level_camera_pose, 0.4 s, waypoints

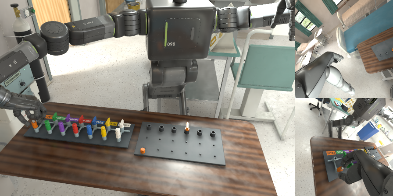R -409 543 634, 1 100 0, 80 -1 59, 23, tips 15 28 124, 23 67 125, 6 66 125, -10 40 60, -22 40 54. L 440 250 741, 0 100 0, -9 0 100, 96, tips 15 12 123, 21 -106 124, 4 -106 125, -13 -107 122, -28 -104 102. Base. Camera 1476, 0 57 82, 100 0 0
R398636408501600500580499559023t500500500i500500500m500500500r500500500l500500500 L610563435500600500491500600096t500500500i500500500m500500500r500500500l500500500 B500500500

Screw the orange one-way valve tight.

R398635408500600500509500600023t500499500i500499500m501499500r500500503l500499505 L610562435500600500491500600096
